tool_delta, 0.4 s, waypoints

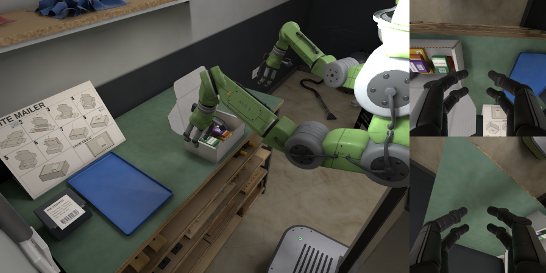R 271 573 1162, -35 93 9, -3 8 -100, 35, tips 18 -26 147, 18 25 146, -18 25 146, -18 -25 146. L -46 565 701, -24 95 18, -59 0 -81, 35, tips 18 26 147, 18 -25 146, -18 -25 146, -18 25 147. Base. Camera 727, -2 62 78, 100 4 0

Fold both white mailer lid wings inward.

R437525503489502462500i500500500m500500500r500500500 L446531501510496550501t500500499i500500500m500500500r500501500 B500500500
